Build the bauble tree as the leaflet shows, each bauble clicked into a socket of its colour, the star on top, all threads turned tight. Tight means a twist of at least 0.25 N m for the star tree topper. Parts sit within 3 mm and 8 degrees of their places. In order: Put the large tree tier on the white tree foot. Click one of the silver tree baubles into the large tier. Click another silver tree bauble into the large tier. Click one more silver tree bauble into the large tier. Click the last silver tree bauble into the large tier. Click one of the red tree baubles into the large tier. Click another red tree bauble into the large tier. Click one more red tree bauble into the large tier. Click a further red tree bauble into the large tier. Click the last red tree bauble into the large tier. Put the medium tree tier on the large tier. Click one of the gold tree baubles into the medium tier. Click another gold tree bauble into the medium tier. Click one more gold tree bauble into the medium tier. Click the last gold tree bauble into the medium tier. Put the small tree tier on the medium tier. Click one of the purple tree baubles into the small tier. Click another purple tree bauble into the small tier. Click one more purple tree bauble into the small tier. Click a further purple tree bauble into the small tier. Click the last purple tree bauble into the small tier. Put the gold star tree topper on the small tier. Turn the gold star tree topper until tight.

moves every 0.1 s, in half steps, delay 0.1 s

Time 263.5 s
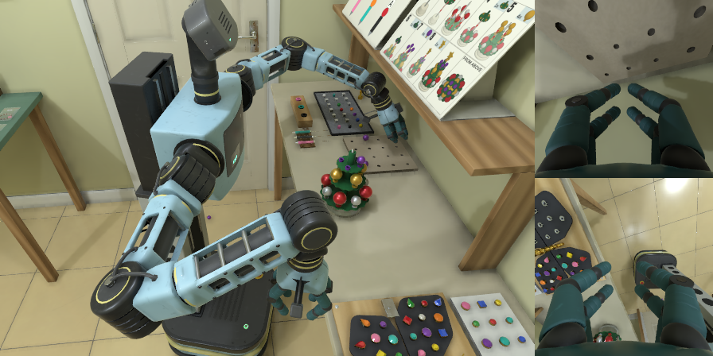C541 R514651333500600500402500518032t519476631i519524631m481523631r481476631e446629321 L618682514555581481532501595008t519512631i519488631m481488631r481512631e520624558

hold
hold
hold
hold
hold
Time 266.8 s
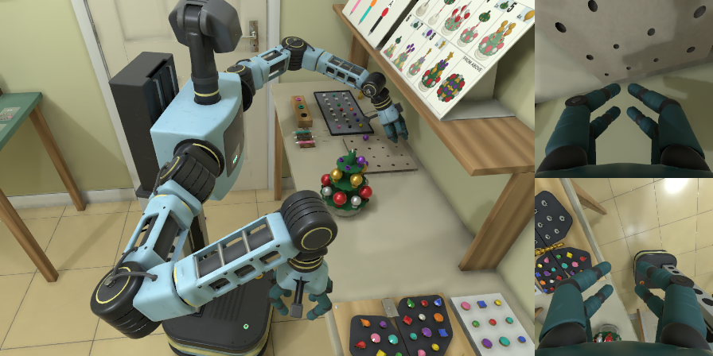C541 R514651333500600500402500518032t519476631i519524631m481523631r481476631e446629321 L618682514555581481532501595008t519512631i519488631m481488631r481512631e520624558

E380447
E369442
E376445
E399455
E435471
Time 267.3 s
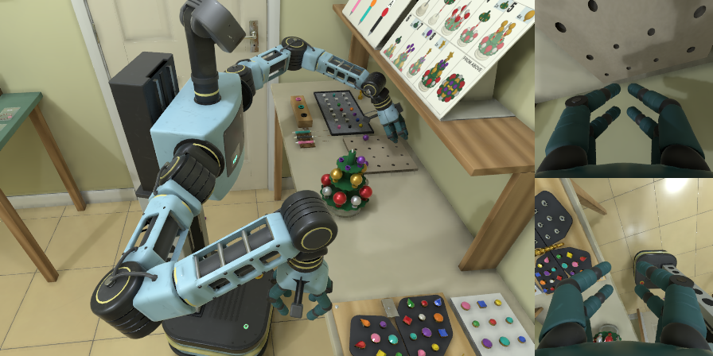C541 R514651333500600500402500518032t519476631i519524631m481523631r481476631e446629321 L619682514555581481532501595008t519512631i519488631m481488631r481512631e520624558

hold
hold
hold
hold
hold
hold
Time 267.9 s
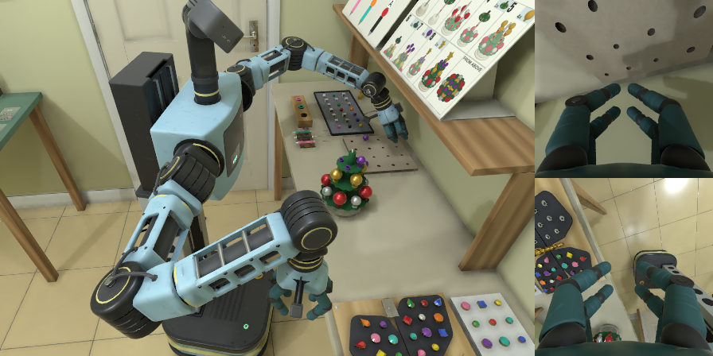C541 R514651333500600500402500518032t519476631i519524631m481523631r481476631e446629321 L618682514555581481532501595008t519512631i519488631m481488631r481512631e520624558

L488500512502504501500t500505500i500494500m500495500r500506500
L476500525503510503500t500514500i500486500m500486500r500514500
L459502545503518508500t500513500
L442504562504526511500
L432506577505534513500
L425508583507538514500
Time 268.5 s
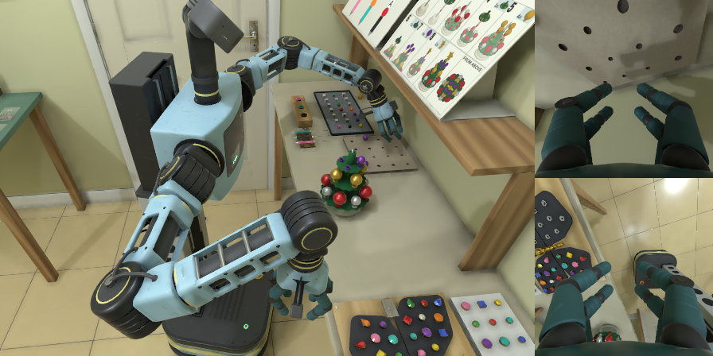C541 R514651333500600500402500518032t519476631i519524631m481523631r481476631e446629321 L615683518552583479538500593032t519524631i519477631m481477631r481523631e516624562

L429508578506538511500
L438506567505534509500
L454504550504524506500
L468504534502516505500
L482502521501510503500
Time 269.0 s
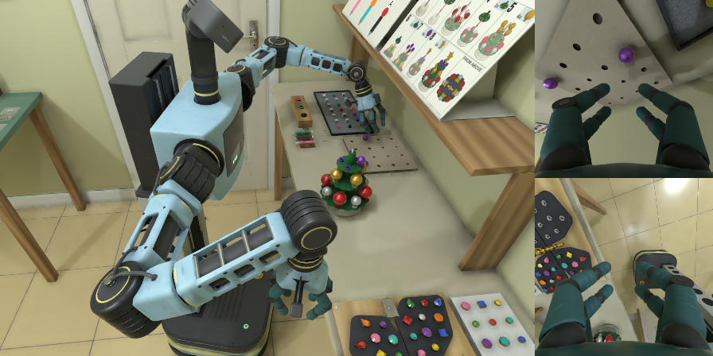C541 R514651333500600500402500518032t519476631i519524631m481523631r481476631e446629321 L600685534539588471560500580036t519526631i519474631m481474631r481526631e505626568

hold
hold
L497498501
hold
hold
hold
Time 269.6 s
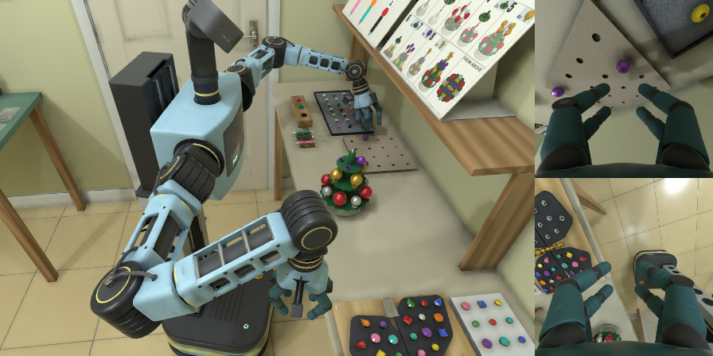C541 R514651333500600500402500518032t519476631i519524631m481523631r481476631e446629321 L598685537536588470563500577036t519526631i519474631m481474631r481526631e503627569

L498522499
L499542497502498501500
L499556497
L499556497
L498544499
L498530499
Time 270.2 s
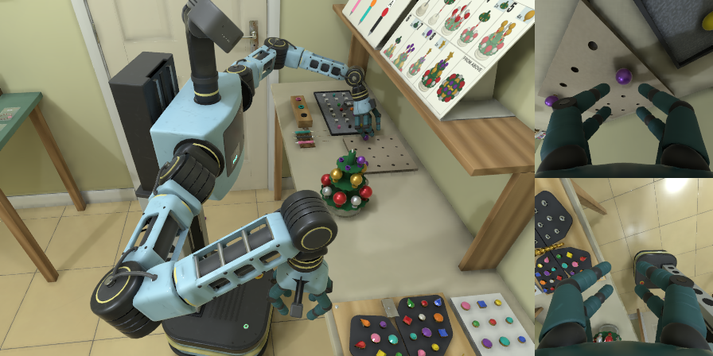C541 R514651333500600500402500518032t519476631i519524631m481523631r481476631e446629321 L598691536536588471563500578036t519526631i519474631m481474631r481526631e505628568

L497516501
hold
hold
hold
hold
hold
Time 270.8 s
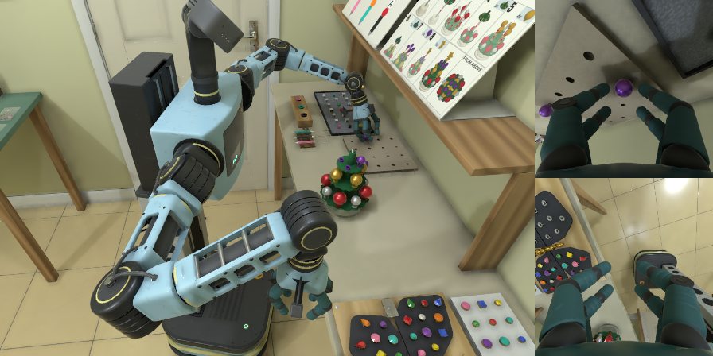C541 R514651333500600500402500518032t519476631i519524631m481523631r481476631e446629321 L598697536536589471563500578036t519526631i519474631m481474631r481526631e505628568

hold
L500498500
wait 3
L498500499t500494500i500506500m500505500r500495500
Lt500488500i500512500m500511500r500489500
Lm500511500r500489500
Lt500495500i500505500m500505500r500495500
Lt500497498i500506497m500504498r500496498
